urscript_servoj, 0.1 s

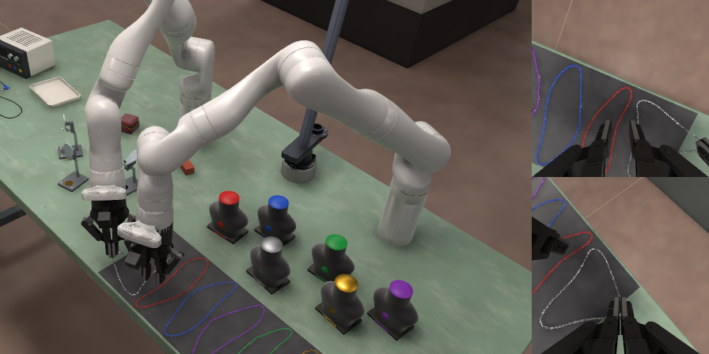R joints 21 40 14 108 -57 24 79, 570 -171 54, 26 24 -93, 64 -77 -2, 1. L joints 34 55 -8 65 13 58 -57, 579 -39 66, 10 2 -99, 21 -98 0, 24. Camera 1208 551 1039, -68 -37 -63, -54 84 9
servoj([0.3606, 0.6981, 0.2490, 1.8921, -0.9880, 0.4216, 1.3792]) # right
rq_move(252) # right
servoj([0.5886, 0.9610, -0.1392, 1.1285, 0.2274, 1.0038, -0.9902]) # left
rq_move(183) # left

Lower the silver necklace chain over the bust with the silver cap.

servoj([0.1980, 0.6845, 0.0758, 1.9268, -1.0051, 0.3507, 1.5158]) # right
rq_move(255) # right
servoj([0.6236, 1.0216, -0.1331, 1.0334, 0.2255, 1.0382, -1.0076]) # left
